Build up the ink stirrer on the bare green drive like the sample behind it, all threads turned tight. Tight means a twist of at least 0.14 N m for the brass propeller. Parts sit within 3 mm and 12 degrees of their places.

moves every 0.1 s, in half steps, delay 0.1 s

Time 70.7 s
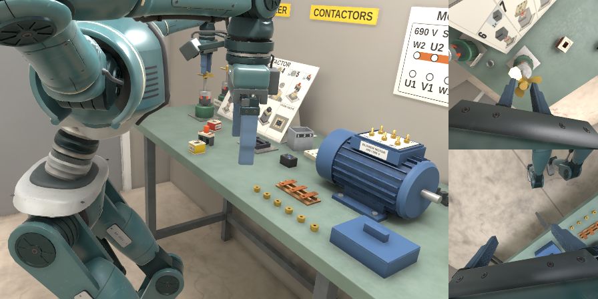C521 R508550389499600500493500600110e455497336 L483568646500600500471500404030e428528596

L500504500500386500500
L500502500500426500500
hold
L500500500
L500500500500500500500
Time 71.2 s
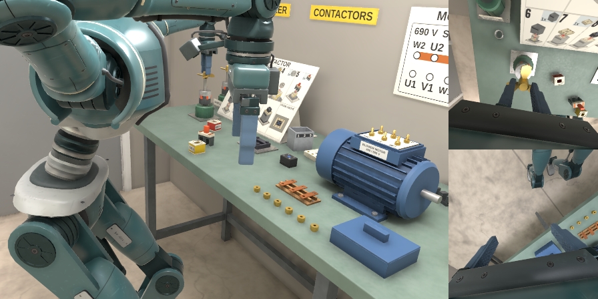C521 R508550389499600500493500600110e455497336 L482568646500600500546500411030e428527596

hold
L500500500
L500500500500504500482
L500500500500516500500
L500500500500534500500
L500500500500570500500
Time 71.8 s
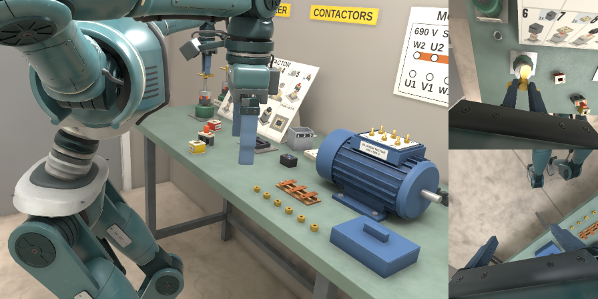C521 R508550389499600500493500600110e455497336 L482569646500600500539500408021e428527596

L500500500500604500500
L500500500499620497500
L500502500498622499500
L500502500500622500500
L500502500500622500500
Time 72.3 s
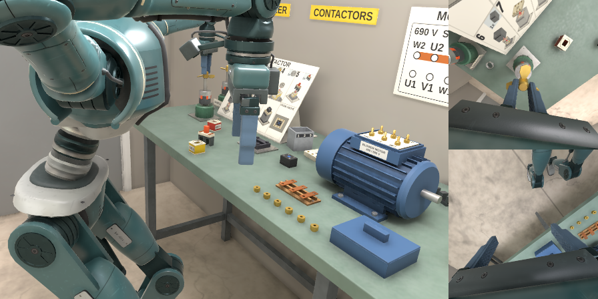C521 R508550389499600500493500600110e455497336 L482569646500600500447500415021e428527596

L500502500500622500500
L500502500500622500500
L500502500500622500500
L500502500498622499500
L500502500498622499500
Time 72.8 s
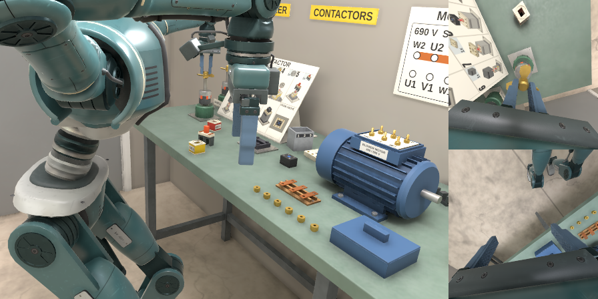C521 R508550389499600500493500600110e455497336 L482569646500600500400500509021e427526596

L500502500500624500500e498504499
L500502500501624498500
L500502500500622500500
L500502500500622500500
L500502500500622500500
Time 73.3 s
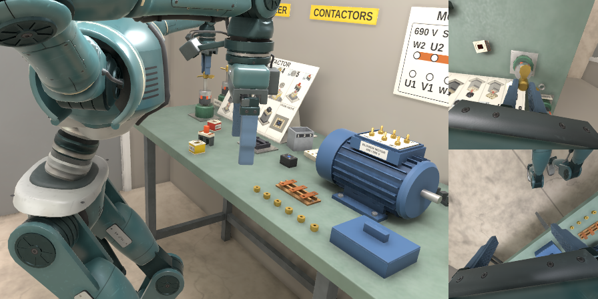C521 R508550389499600500493500600110e455497336 L482569646500600500464500593021e427526596

L500502500498622499500
L500502500498622499500
L501502498500624500500
L501502498501624498500e499504502
L500502500498622499500
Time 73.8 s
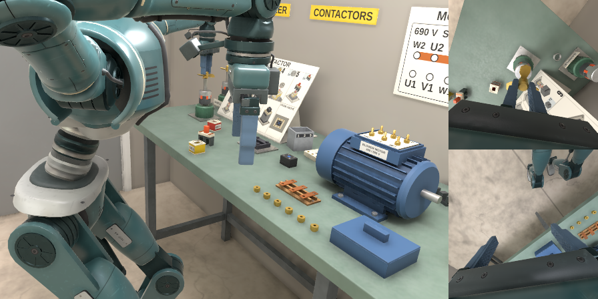C521 R508550389499600500493500600110e455497336 L482569646500600501568500574021e427526596

L500502500498622499500
L500502500500622500500
L500502500501622498500
L500502500500622500500
L500504500500614500500
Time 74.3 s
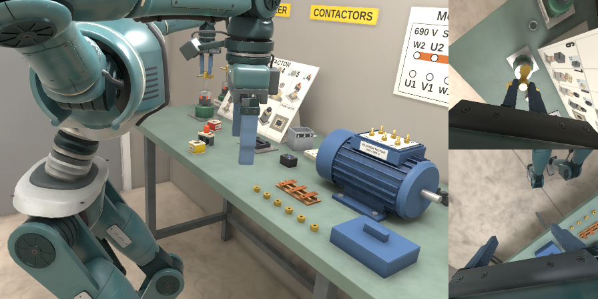C521 R508550389499600500493500600110e455497336 L482569646500600500599500483021e427526596

L500504500500574500500
hold
L500502500498506499500
hold
hold
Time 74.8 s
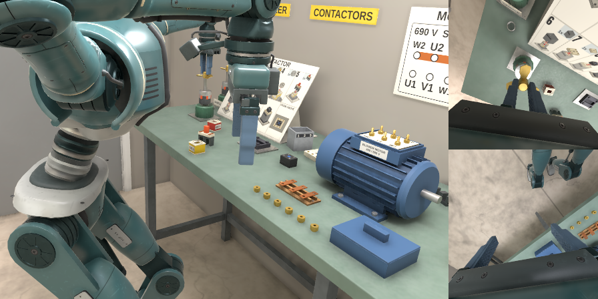C521 R508550389499600500493500600110e455497336 L482569646500600500575500434021e427526596

L500500500500482500510
L500498500500462500509
L500496500500428500500
L500496500500396500500
L500498500500380500500
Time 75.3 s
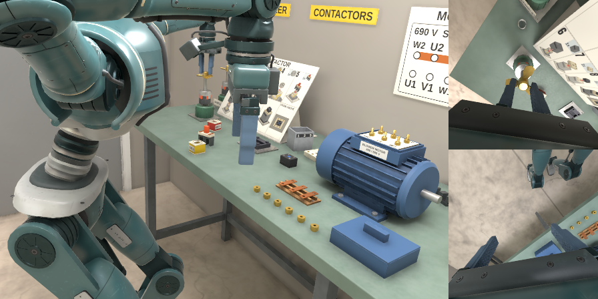C521 R508550389499600500493500600110e455497336 L482568646500600500594500466030e427526596

L500498500500378500500e499506502
L500500500500378500500
L502500501500378500500
L500502500499378502500
L500500500500378500500
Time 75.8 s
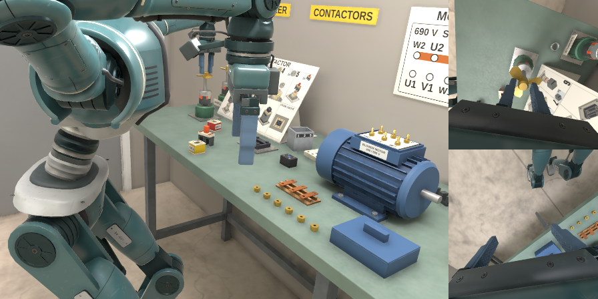C521 R508550389499600500493500600110e455497336 L482568646500600500573500569030e427527596

L500500500500378500500
L500498500500378500500
L500500500498378499500
L500500500500378500500
L500500500499378502500
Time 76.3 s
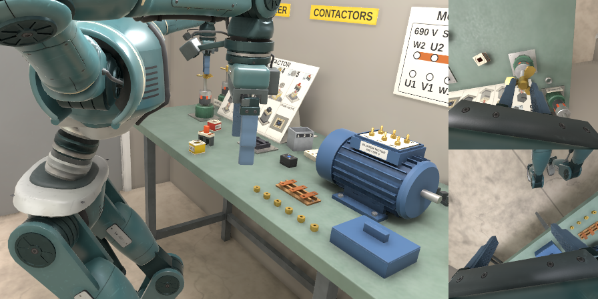C521 R508550389499600500493500600110e455497336 L483568646500600500482500598030e427526596

L500500500499378502500
L500500500500378500500e499508502
L500500500500376500500
L500500500500378500500
L498500499500378500500
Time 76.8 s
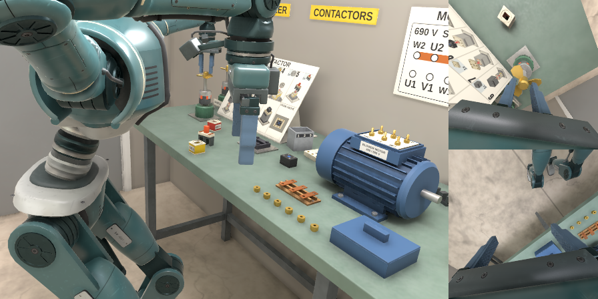C521 R508550389499600500493500600110e455497336 L483568646500600500401500517030e428527596

L500500500500378500500
L500500500500378500500
L500500500500378500500
L500500500500378500500
L500502500500376500500
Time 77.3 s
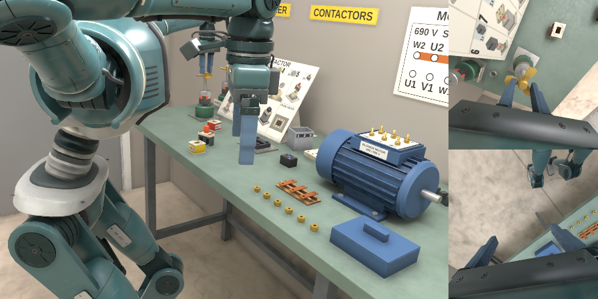C521 R508550389499600500493500600110e455497336 L482568646500600500432500427030e427527596

L500504500500376500500
L500502500500378500500
L500502500500386500500
L500502500500428500500
L500502500500472500500
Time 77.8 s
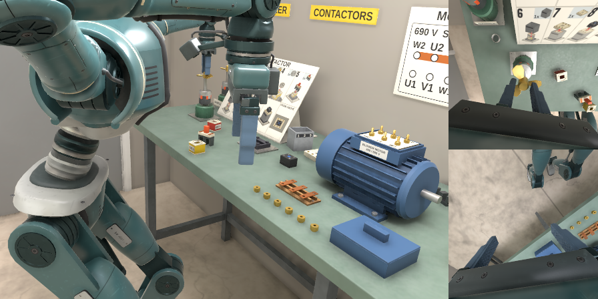C521 R508550389499600500493500600110e455497336 L482569646500600500541500409030e427526596

hold
hold
L500500500498516499483
L500500500498536499500
L500500500500572500500e501510503
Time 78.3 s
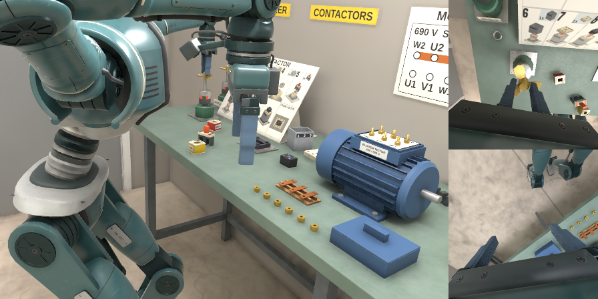C521 R508550389499600500493500600110e455497336 L482569646500600500539500408024e427526596

L500500500500604500500
L500500500500618500500
L500500500501622498500
L500500500501622498500
L500500500500622500500
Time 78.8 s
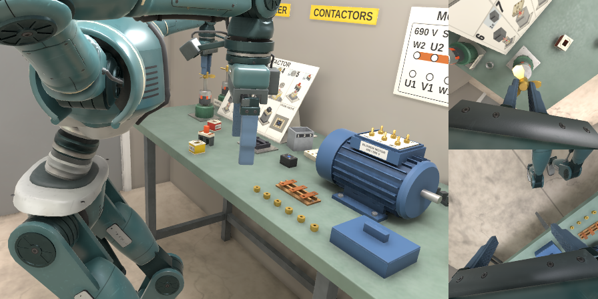C521 R508550389499600500493500600110e455497336 L482569646500600500447500415021e427527596

L500502500500622500500
L500502500500622500500
L500502500498622499500
L500502500498624499500
L500502500500624500500
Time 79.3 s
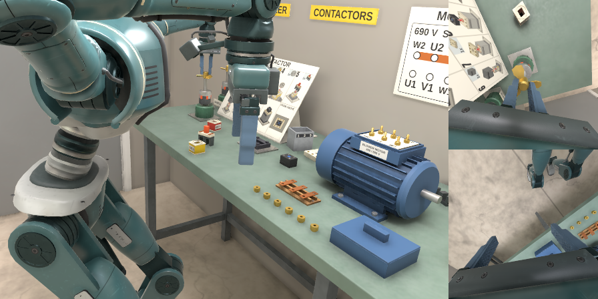C521 R508550389499600500493500600110e455497336 L482569646500600500400500498021e428527596

L500502500501622498500
L500502500501622498500
L500502500500622500500
L500502500500622500500
L500502500498622499500e502506501
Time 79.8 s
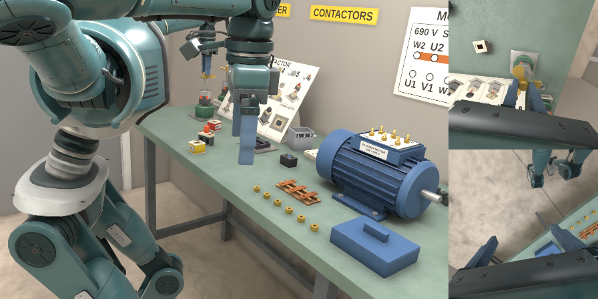C521 R508550389499600500493500600110e455497336 L482569646500600500454500589021e427526596

L500502500498622499500
L500502500500622500500
L500502500500622500500
L500502500499622497500
L500502500498622499500
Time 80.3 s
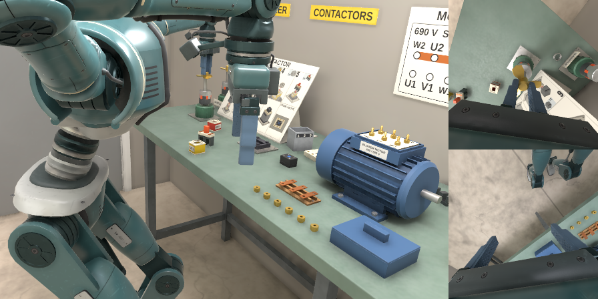C521 R508550389499600500493500600110e455497336 L483569646500600500568500574021e428527596

L500502500500622500500
L500502500500624500500
L500502500501624498500
L500502500501622498500
L500502500500614500500
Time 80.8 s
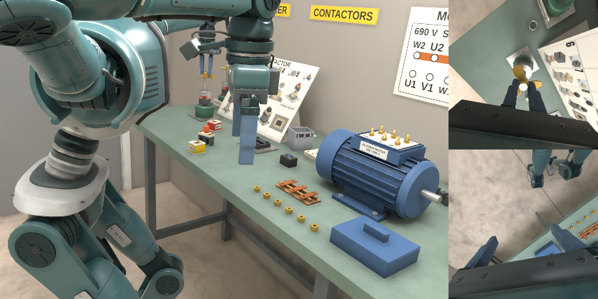C521 R508550389499600500493500600110e455497336 L482569646500600500596500472021e427526596

L500502500500574500500e501510503
hold
L500502500498504499500
hold
hold
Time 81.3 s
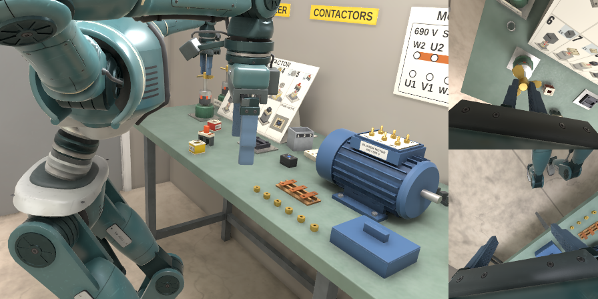C521 R508550389499600500493500600110e455497336 L482569646500600500575500434021e427527596

L500500500500484500510
L500498500500464500509
L500496500500428500500
L500496500500398500500
L500498500500384500500
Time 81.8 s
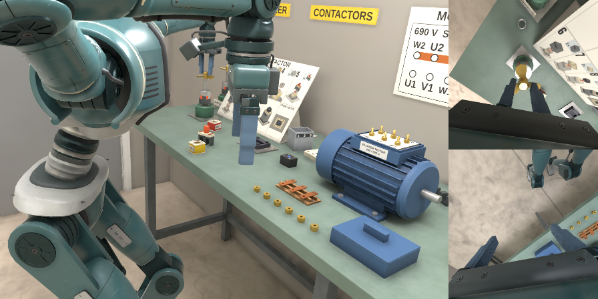C521 R508550389499600500493500600110e455497336 L482569646500600500594500466030e428527596

L500498500500380500500
L500498500500380500500
L500500500500380500500
L500500500499380502500
L500500500497380501500
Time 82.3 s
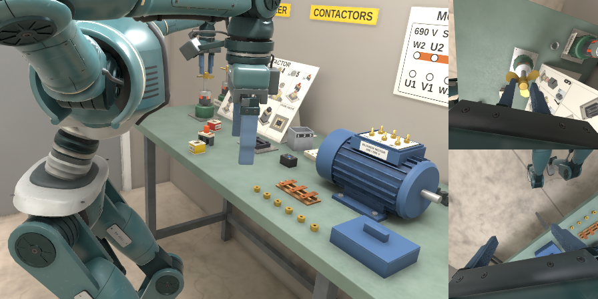C521 R508550389499600500493500600110e455497336 L482568646500600500574500567030e427527596

L500502500500380500500
L500504500500380500500
L500504500500380500500
L500504500499388502500
L500502500499428502500
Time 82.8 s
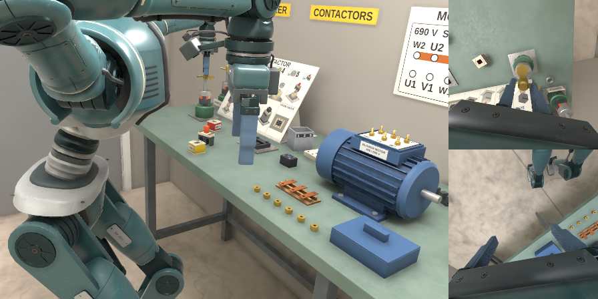C521 R508550389499600500493500600110e455497336 L482569646500600500476500597030e427526596

hold
hold
hold
L500500500500500500483
hold
hold
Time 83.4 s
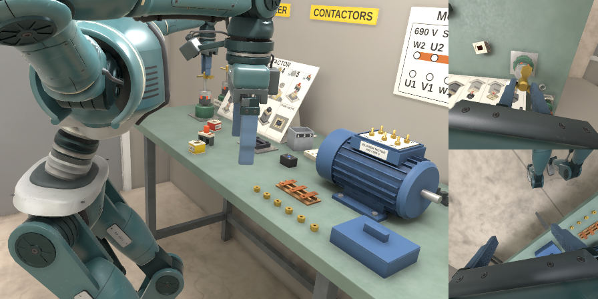C521 R508550389499600500493500600110e455497336 L482569646500600500456500590030e427526596

hold
hold
hold
L500500500501524498500
L500500500501566498500
L500500500500596500500
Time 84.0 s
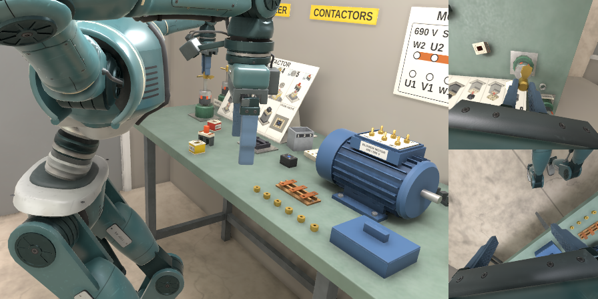C521 R508550389499600500493500600110e455497336 L482569646500600500461500592021e427526596

L500500500500606500500e503510504
L500502500500608500500
L500502500500608500500
L500502500500608500500
L500502500498608499500
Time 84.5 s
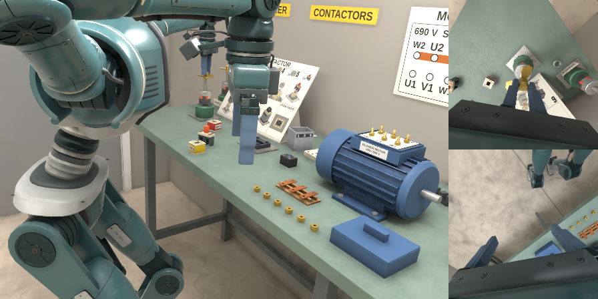C521 R508550389499600500493500600110e455497336 L482569646500600500542500591021e427527596

L500502500498608499500
L500502500500608500500
L500502500501598498500
L500502500501580498500
L500502500500568500500
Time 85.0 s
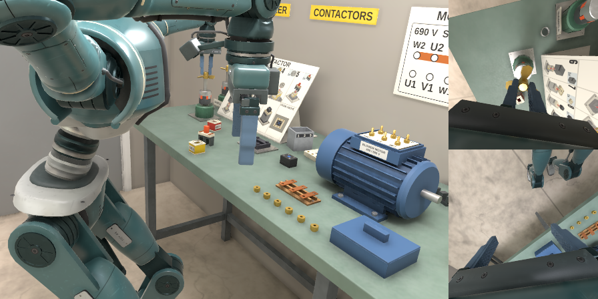C521 R508550389499600500493500600110e455497336 L482569646500600500600500509021e427527596

L500502500500564500500
L500502500500564500500
L500502500500564500490
L500504500500550500500
L500504500500526500500
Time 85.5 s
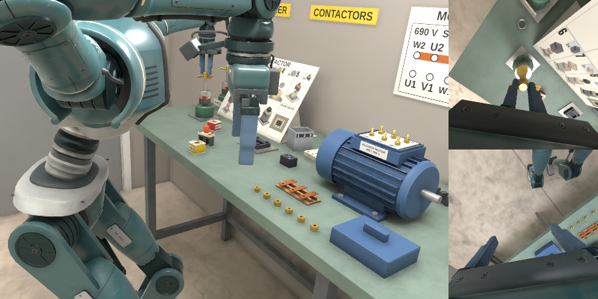C521 R508550389499600500493500600110e455497336 L482569646500600500588500452021e427527596

hold
hold
hold
hold
L500502500498478499500
L500502500498458499500
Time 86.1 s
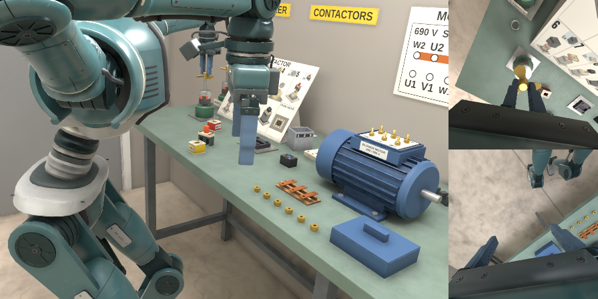C521 R508550389499600500493500600110e455497336 L482569646500600500583500444021e427527596

L500504500500464500500
hold
hold
hold
L500502500498498499524
hold
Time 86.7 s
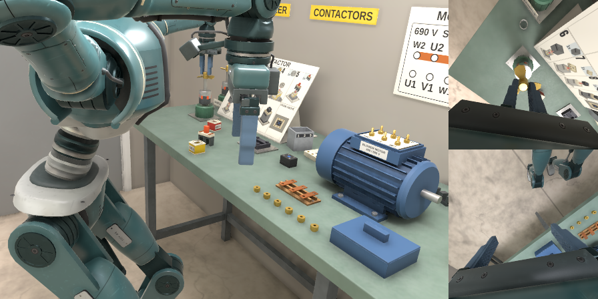C521 R508550389499600500493500600110e455497336 L482569646500600501592500461021e427526596

hold
L500502500
hold
hold
L498484499
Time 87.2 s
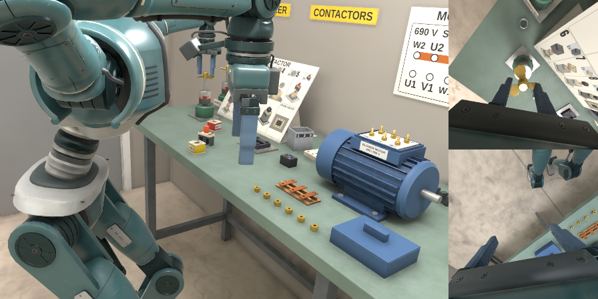C521 R508550389499600500493500600110e455497336 L482570646501600500592499461045e427526596

L499458497500498500500
L492438480500492500500
L477434451502486501500
L461444421502484501500
L453468399499482502500e409466473
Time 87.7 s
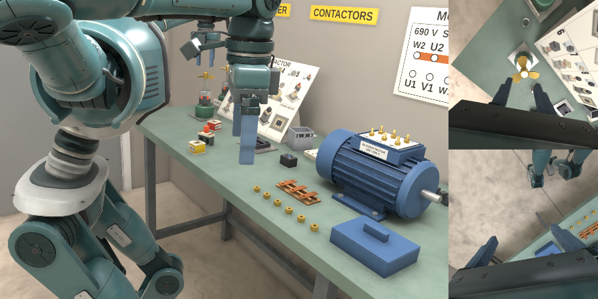C521 R508550389499600500493500600110e455497336 L481559641501600500594500466045e424525596

L454488398497482501500e407450463
L463500413497486501500e424442460
L475504441497492501500e452458470
L491504473497496501500e480480486
Le495492496
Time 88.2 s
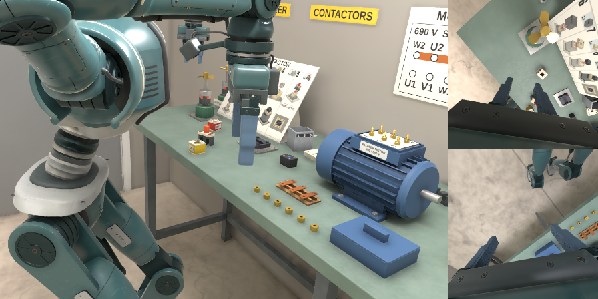C521 R508550389499600500493500600110e455497336 L471554619500600500598500479045e404514587

hold
L500500500500500500500
hold
hold
hold
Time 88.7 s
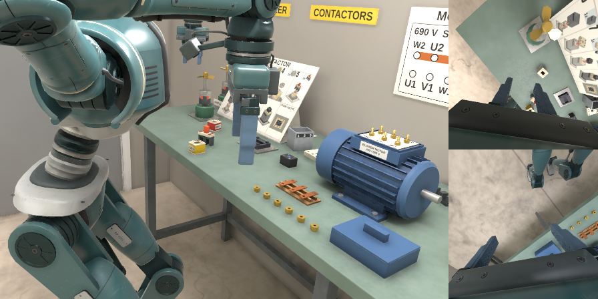C521 R508550389499600500493500600110e455497336 L471555618500600500598500480045e404513587

hold
hold
hold
hold
hold
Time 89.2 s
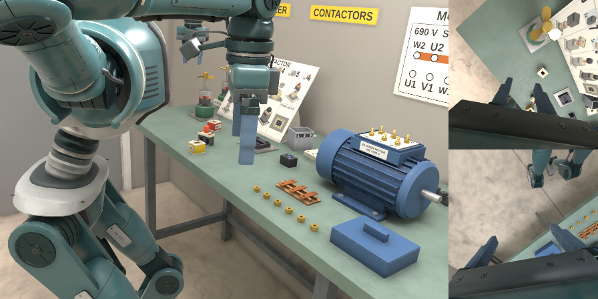C521 R508550389499600500493500600110e455497336 L471555618500600500598500480045e404513587

done
